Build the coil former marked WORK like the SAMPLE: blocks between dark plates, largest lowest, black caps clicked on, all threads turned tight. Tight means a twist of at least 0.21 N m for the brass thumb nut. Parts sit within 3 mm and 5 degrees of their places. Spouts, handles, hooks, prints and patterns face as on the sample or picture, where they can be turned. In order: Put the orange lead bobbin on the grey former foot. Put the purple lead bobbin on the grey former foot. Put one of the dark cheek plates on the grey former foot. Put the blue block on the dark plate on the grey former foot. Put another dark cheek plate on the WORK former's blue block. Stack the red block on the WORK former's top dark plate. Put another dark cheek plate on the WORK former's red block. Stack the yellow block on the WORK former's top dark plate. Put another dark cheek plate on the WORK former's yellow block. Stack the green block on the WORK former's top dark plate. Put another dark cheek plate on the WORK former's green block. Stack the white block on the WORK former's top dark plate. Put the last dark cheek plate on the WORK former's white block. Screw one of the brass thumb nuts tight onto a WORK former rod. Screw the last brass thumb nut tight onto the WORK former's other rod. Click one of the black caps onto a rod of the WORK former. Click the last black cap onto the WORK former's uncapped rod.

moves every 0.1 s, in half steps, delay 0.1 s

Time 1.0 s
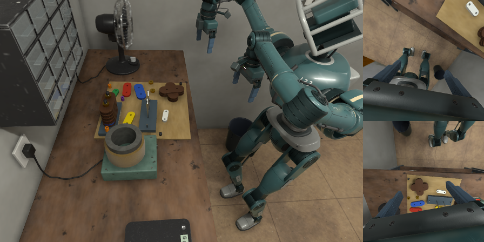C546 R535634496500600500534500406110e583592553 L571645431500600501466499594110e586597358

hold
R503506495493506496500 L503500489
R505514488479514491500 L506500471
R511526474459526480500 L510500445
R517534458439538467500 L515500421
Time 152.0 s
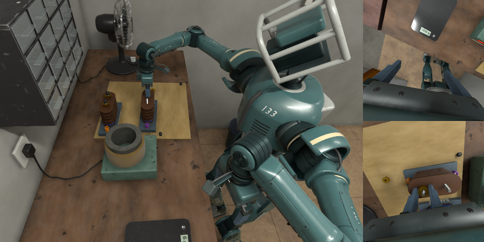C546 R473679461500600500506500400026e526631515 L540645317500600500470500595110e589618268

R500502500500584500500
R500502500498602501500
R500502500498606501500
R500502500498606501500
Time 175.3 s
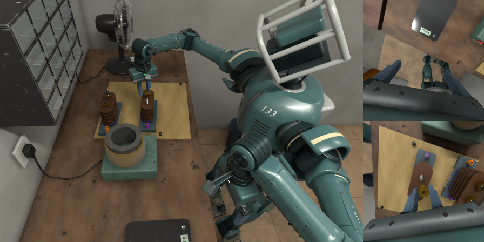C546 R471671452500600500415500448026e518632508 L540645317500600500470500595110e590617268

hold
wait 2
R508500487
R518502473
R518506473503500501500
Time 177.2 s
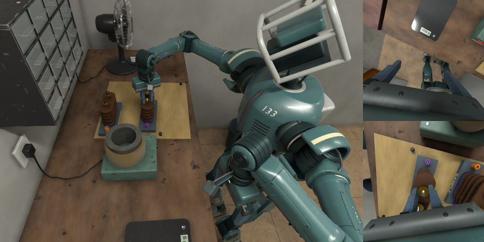C546 R474679447500600501406500467026e517635507 L540645317500600501470499595110e590617268

R500506500498604501500
R500506500498606501500e500498500
R500506500500606500500
R500506500500606500500
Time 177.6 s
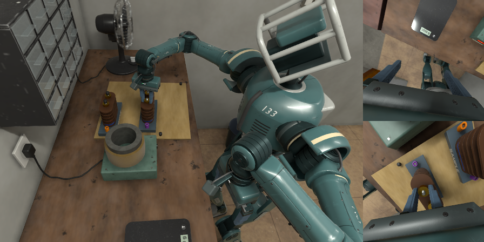C546 R474679447500600500414500550026e517635507 L540645317500600501470499595110e590618268

R502506499500606500500
R502506499500606500500
R502506499498604501500
R502506499498604501500e500496500
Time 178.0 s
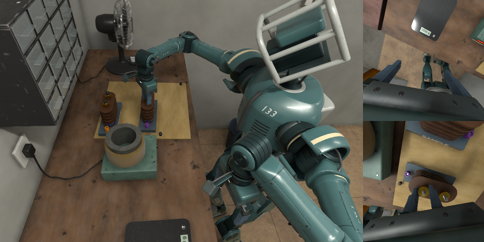C546 R474679447500600500473500596026e517635507 L540645317500600501470499595110e590617268

R502506499500606500500
R502506499497606499500
R502506499497606499500
R502506499498606501500
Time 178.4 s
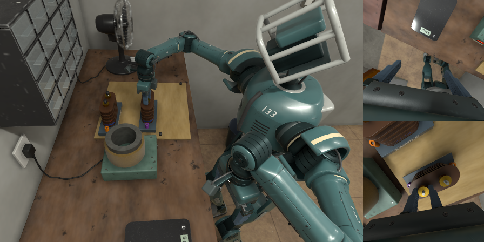C546 R474679447500600500548500588026e517635508 L540645317500600501470499595110e590618268

R501506497498606501500
R501506497498606501500
R501506497498604501500e500496500
R501506497498604501500
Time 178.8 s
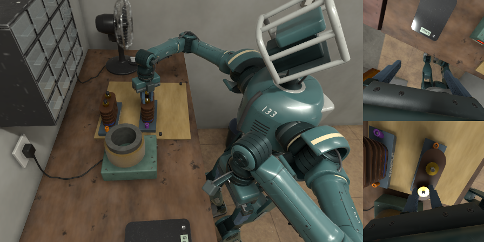C546 R474679447500600500596500529026e517635508 L540645317500600500470500596110e590618268

R501506497498600501500
R499506498498576501500
R499506498498544501510
R499506498498520501508
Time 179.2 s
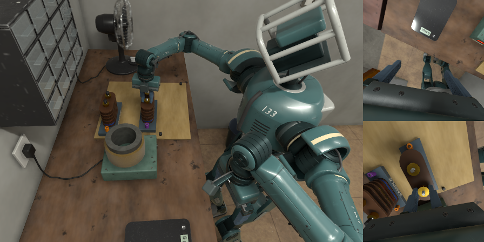C546 R474679447500600500597500475028e517635508 L540645317500600500470500595110e590618268

hold
hold
R500498500500500500500
hold
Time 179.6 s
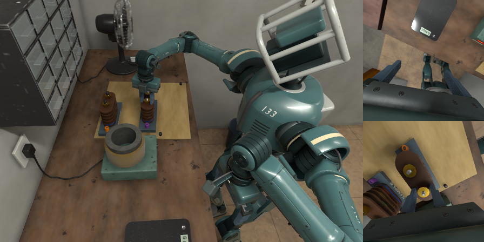C546 R474680447500600500596500472034e517635508 L540645317500600501470499595110e590618268

hold
hold
R502500499500454500500
R502500499502408499500
R500500500502390499500
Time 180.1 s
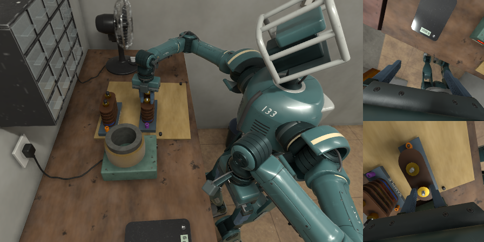C546 R474679447500600500600500505034e517635508 L540645317500600500470500595110e590617268

R500498500500390500500
R500498500500390500500e500496500
R500500500500390500500
R500500500502388499500
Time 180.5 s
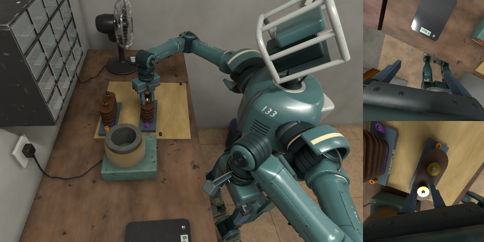C546 R474679447500600500565500576034e517635508 L540645317500600500470500596110e590617268

R500500500502388499500
R500498500500388500500
R500500500500390500500e500496500
R500500500500390500500
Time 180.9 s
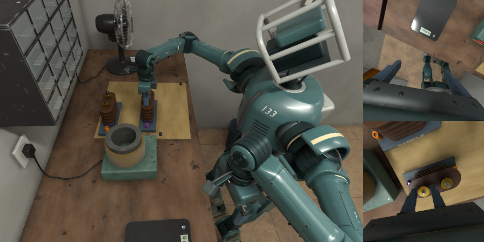C546 R474679447500600500479500598034e517635508 L540645317500600500470500595110e590617268

R500500500500390500500
R500500500500388500500
R500500500502388499500
R500500500502390499500e501494502
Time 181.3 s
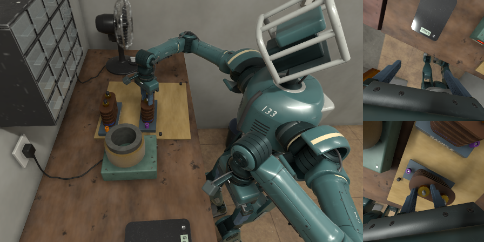C546 R474679447500600500414500551034e517635507 L540645317500600500470500595110e590617268

R500500500500390500500
R500500500500388500500
R500500500502388499500
R500500500502388499500
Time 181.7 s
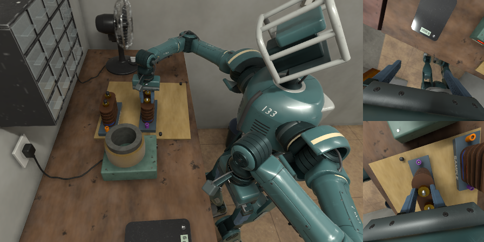C546 R474679447500600500404500471034e517635508 L540645317500600500470500595110e590617268

R500500500500390500500
R500500500500390500500
R500500500502388499500
R500500500502388499500e497494497
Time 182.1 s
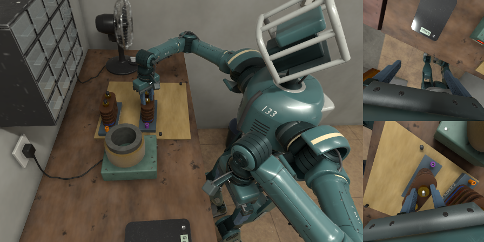C546 R474679447500600500456500410034e517635508 L540645317500600500470500595110e590617268

R500500500501390497500
R500500500500390500500
R500500500500388500500
R500500500502390499500
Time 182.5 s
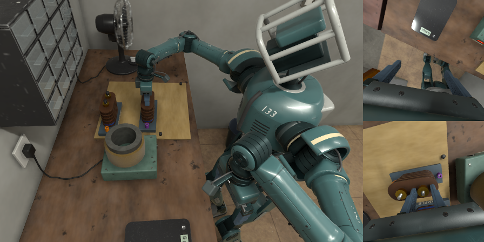C546 R474679447500600500526500404034e517635508 L540645317500600500470499595110e590618268

R500500500502398499500
R500500500500434500500
hold
R500500500500496500500
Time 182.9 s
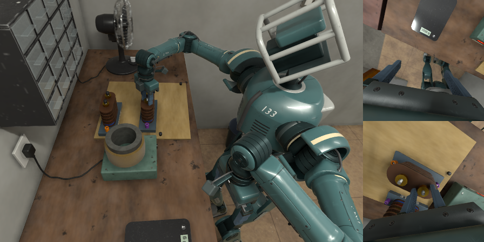C546 R474679447500600500569500428034e517635508 L540645317500600500470500595110e590617268

R500500500500500500466
hold
hold
hold
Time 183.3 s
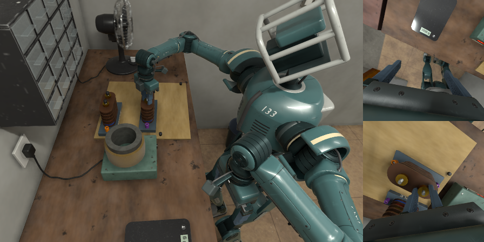C546 R474679447500600500569500428026e517635508 L540645317500600500470500595110e590618268

R500500500500508500500
R500500500500546500500e501492502
R500502500500588500500
R500502500500608500500
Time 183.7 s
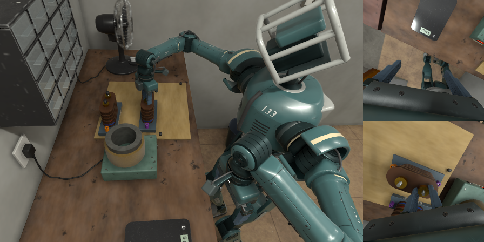C546 R474679447500600500542500409026e517634508 L540645317500600500470500595110e590618268

R500502500500612500500
R500502500498612501500
R500502500498612501500
R500502500498612501500
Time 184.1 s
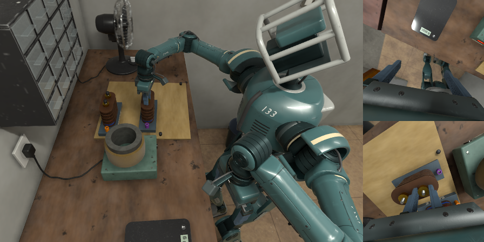C546 R474679447500600500462500408026e517635507 L540645317500600501470499595110e590618268

R500502500498612501500
R500502500498612501500e500494500
R500502500499612503500
R500502500499612503500
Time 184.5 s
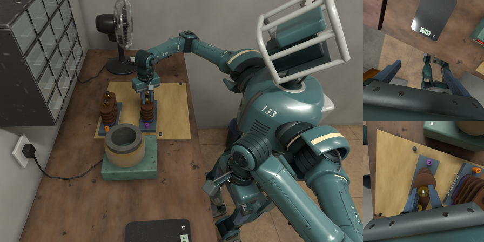C546 R474679447500600500403500476026e517634508 L540645317500600500470500596110e590617268

R500502500499612503500
R500502500498612501500
R500502500500612500500
R500502500501612502500
